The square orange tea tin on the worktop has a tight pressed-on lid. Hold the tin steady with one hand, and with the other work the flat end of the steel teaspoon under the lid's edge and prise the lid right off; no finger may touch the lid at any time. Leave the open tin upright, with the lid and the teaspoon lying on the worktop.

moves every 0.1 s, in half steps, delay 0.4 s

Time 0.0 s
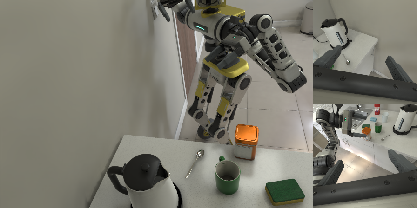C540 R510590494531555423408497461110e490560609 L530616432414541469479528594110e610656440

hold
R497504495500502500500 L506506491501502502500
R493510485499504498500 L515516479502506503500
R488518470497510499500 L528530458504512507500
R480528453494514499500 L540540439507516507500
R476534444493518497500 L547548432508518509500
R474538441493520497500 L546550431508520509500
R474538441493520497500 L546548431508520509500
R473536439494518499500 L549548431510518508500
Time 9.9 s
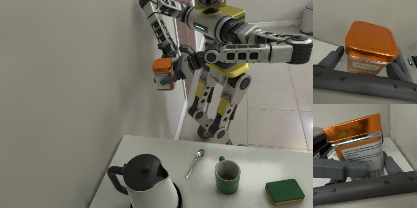C540 R483636447484509402401500516073e474585553 L482631449409538515516501599098e604617430

L557500447499482487500e515558516
L540518425498472478500e504522507
L527532405499462472500
L521540392501456468500
L520544390505456466500
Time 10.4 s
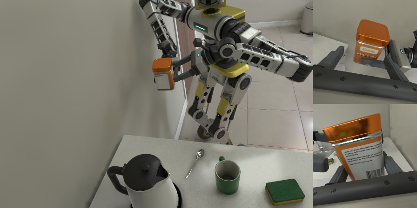C540 R483636447484509402401500516073e474585553 L498627442409541509509500600098e610640434

L521544392507456467500
L522544393508454469500
L521548402509456473500
L515556412509458477500
L504570424509460485500
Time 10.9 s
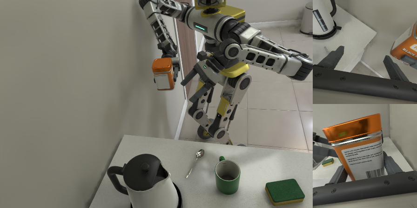C540 R483636447484509402401500516073e474585553 L505639411431568476467499594098e609632432

L494584438505462490500
L489592445503464493500e458456489
L486596452502466496500e448460488
L486586459503470498500e443468489
L490566469503476498500
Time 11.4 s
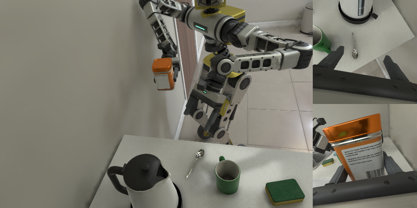C540 R483636447484509402401500516073e474585553 L507655391453580462437500577098e603617429

L493540481502486499500
L496516493
hold
hold
L498512497500500500460
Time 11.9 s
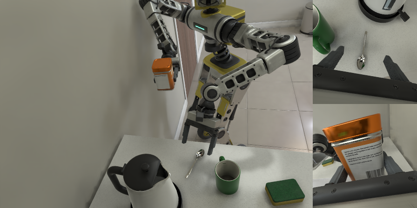C540 R483636447484509402401500516073e474585553 L504675381466582454420500559098e589610427

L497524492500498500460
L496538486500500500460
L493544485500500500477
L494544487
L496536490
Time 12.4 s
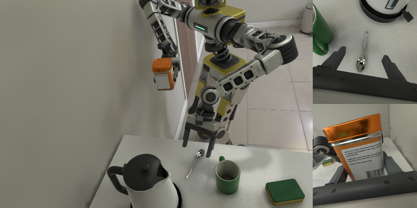C540 R483636447484509402401500516073e474585553 L504678380466582454419500559059e587610426

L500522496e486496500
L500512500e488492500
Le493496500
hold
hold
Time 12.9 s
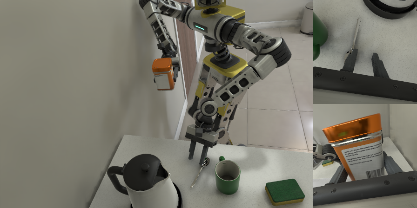C540 R483636447484509402401500516073e474585553 L503688377467582454419500559036e581610425

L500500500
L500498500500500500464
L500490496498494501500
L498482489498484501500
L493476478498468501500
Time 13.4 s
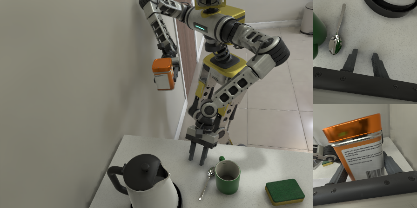C540 R483636447484509402401500516073e474585553 L502688377466582454419500559036e580609425

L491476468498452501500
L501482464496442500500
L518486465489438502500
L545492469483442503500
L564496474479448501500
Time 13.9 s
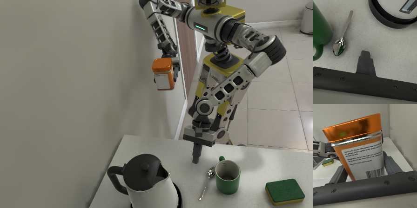C540 R483636447484509402401500516073e474585553 L501684373477581446408500539000e574607426

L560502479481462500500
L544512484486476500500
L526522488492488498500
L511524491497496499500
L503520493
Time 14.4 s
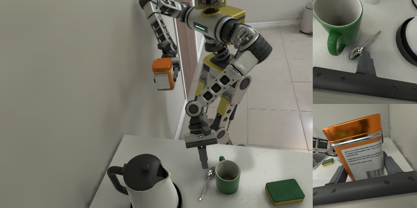C540 R483636447484509402401500516073e474585553 L514682364508571430401500488000e566605427

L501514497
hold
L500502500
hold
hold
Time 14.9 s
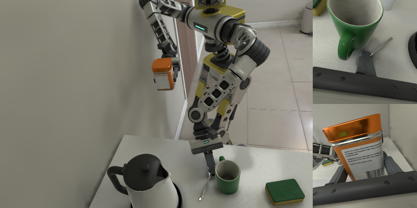C540 R483636447484509402401500516073e474585553 L516687362511570429401500485000e564608426

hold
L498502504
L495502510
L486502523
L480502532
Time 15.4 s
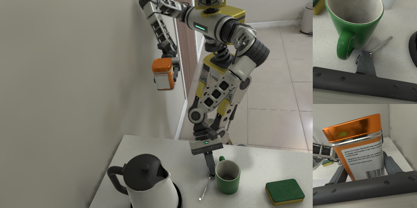C540 R483636447484509402401500516073e474585553 L516688362511569429401500485000e564608426

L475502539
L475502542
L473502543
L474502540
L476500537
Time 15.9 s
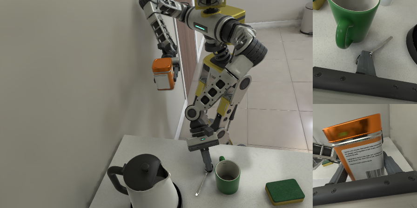C540 R483636447484509402401500516073e474585553 L512688369511569429401500485000e561607427

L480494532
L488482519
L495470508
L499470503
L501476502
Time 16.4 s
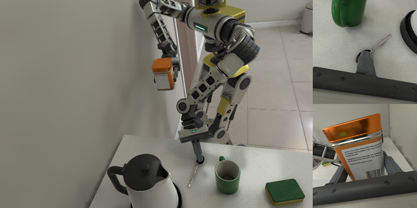C540 R483636447484509402401500516073e474585553 L506687380511569429401500485000e556605429

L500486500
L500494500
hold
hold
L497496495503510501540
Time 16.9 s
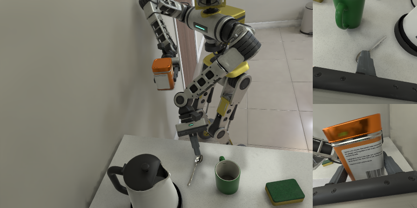C540 R483636447484509402401500516073e474585553 L505681381511570429401500485000e558601429

L495492489507522500540
L495488484512538500540
L493484481516554499513
L492484479518560498500
L493484478517558497500e567516493
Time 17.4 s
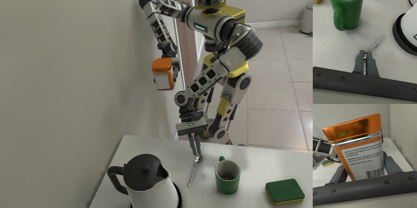C540 R483636447484509402401500516073e474585553 L505679379503572431400500496047e561601429

L497486483511546495500e546518494
L498490489507532496500
L497496495503518498500
L499500498
hold
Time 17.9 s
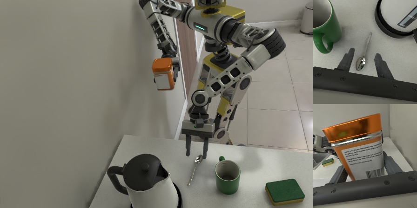C540 R483636447484509402401500516073e474585553 L503676374476581446409500541050e579603427

hold
L501512497500500500486
L498524494
L495538489500502500500
L493544488
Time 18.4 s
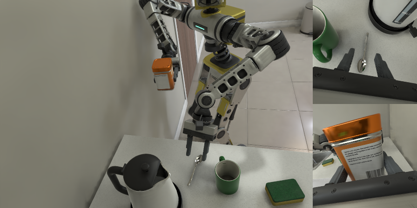C540 R483636447484509402401500516073e474585553 L503675373472582450412500548050e580604427

L494542490
L496534493
L498524497
L500514500
hold
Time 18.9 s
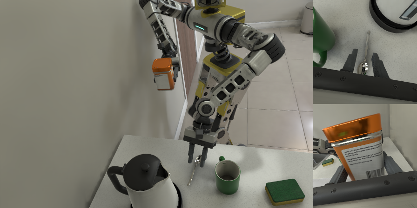C540 R483636447484509402401500516073e474585553 L502685371472582450413500549036e575607426

hold
hold
L502500499500500500464
hold
L500500500
